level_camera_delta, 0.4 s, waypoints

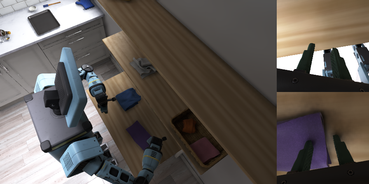R 89 1416 326, -8 99 9, 65 12 -75, 40. L -275 1313 593, 0 100 1, 13 1 -99, 32. Base. Camera 2236, -1 87 50, 100 1 0

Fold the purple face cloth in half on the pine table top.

R500504500500500500500 L500500500 B500500500
